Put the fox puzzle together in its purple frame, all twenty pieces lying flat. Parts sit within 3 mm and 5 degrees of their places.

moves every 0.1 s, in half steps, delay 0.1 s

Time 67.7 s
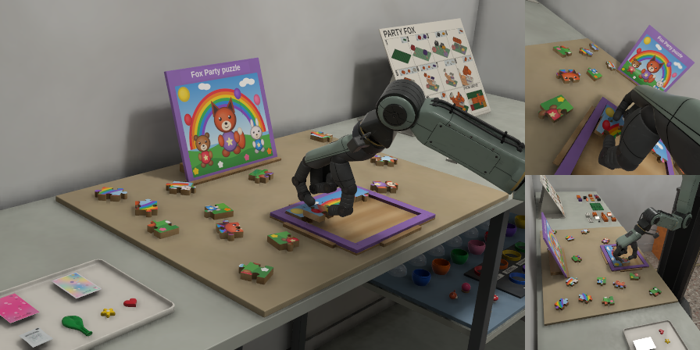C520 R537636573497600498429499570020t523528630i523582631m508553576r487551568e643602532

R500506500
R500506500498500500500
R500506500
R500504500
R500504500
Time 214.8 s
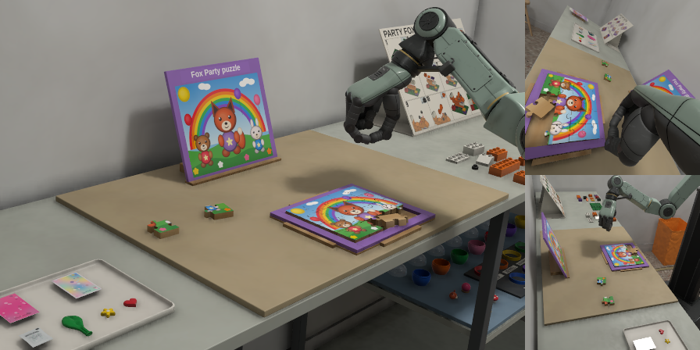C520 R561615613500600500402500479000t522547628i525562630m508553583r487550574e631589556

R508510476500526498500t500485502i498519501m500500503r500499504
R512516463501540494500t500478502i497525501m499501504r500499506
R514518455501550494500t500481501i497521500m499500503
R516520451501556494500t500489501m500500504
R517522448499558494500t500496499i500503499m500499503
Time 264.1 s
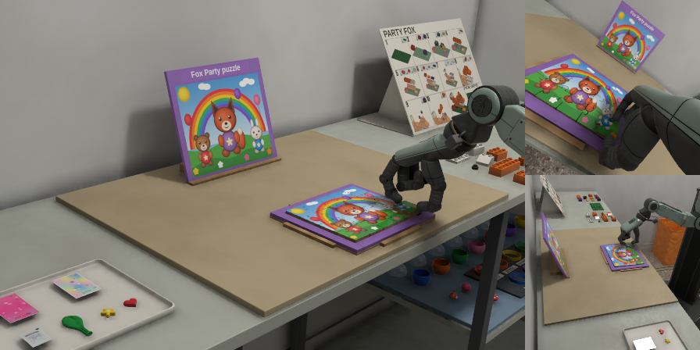C520 R581638588496600496429500570021t522528630i523582631m508554576r486551567e660603508

hold
hold
R500500500498500502500
R498502500
R498504498
R500504498
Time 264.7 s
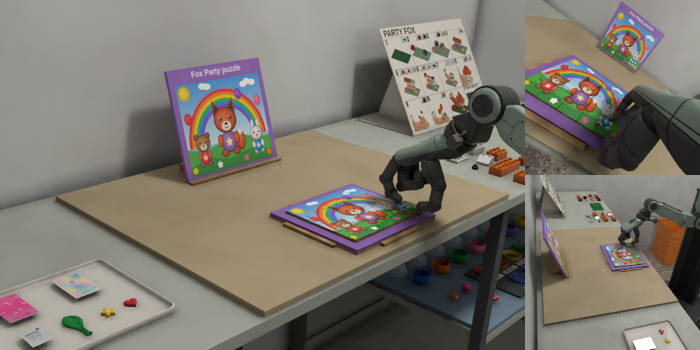C520 R581638588496600496429500570021t522528630i523582631m508554576r486551567e660603507

R502504500
hold
hold
Rt501509497i501491497
Rt500503499i500497499
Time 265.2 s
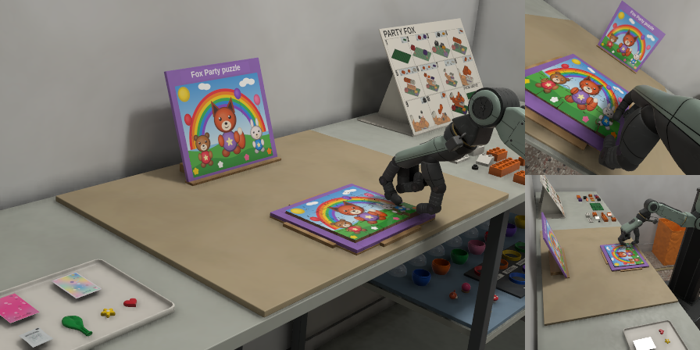C520 R581639588495600496429500570021t522528630i523582631m508554576r486551567e660603507

R500496500t500499500i500501500
R500492500
R500476500t500498500i500501500
R504456497t500497500i500504500m500499504r500499503
R510432490502500498500t499495500i499507499m500498508r500498507
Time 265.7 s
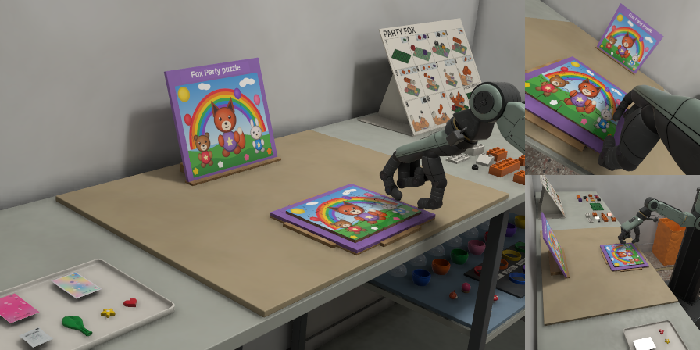C520 R581635588495600496429500570023t522527630i523583631m508554576r486551568e659603508

R519412480503500495500i499506500m500498509r500497508
R522406476503500495500m500500507r500499507
R524410473503500495500m500500505r500500505
R521428478503500493500m500500504r500500503
R516448485r500500502
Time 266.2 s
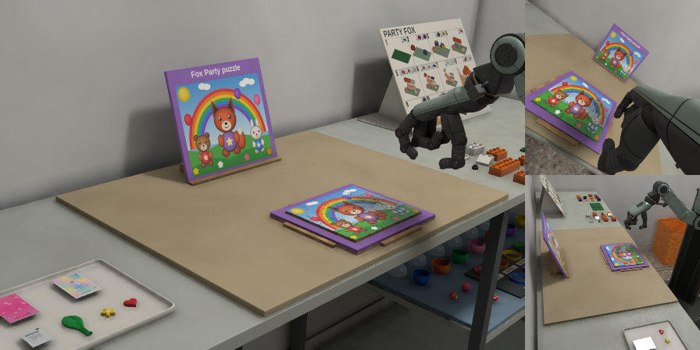C520 R586612583498600500429499571030t521522630i522590631m508552588r487549578e658603510

R507474493
R502492498
hold
hold
hold
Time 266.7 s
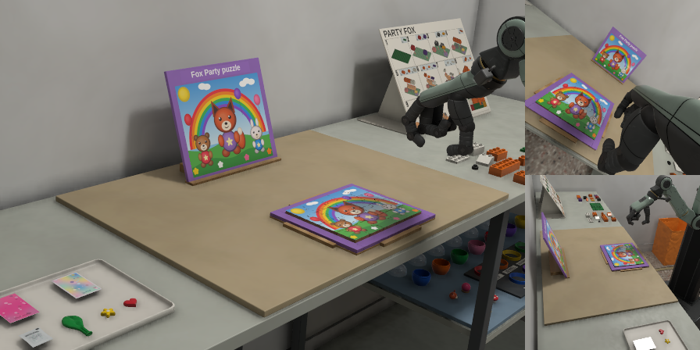C520 R588606581500600500429500571030t521522630i522590631m508552589r487549580e656603512

hold
hold
hold
hold
hold
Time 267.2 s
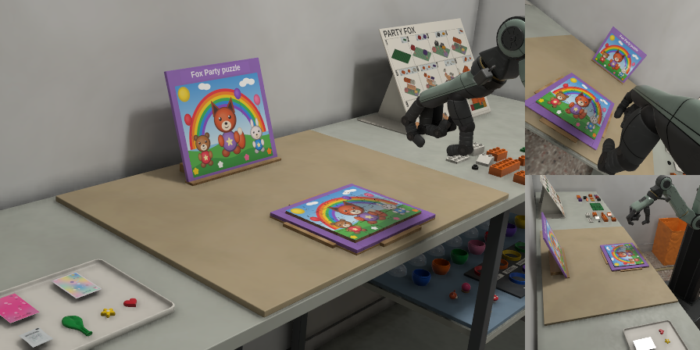C520 R588607581500600500429500571030t521522630i522590631m508552589r487549580e656603512

hold
hold
hold
hold
hold
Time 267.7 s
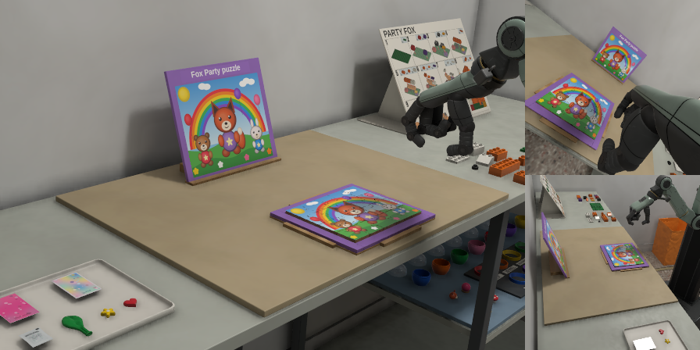C520 R588607581500600500429500571030t521522630i522590631m508552589r487549580e656603512

done
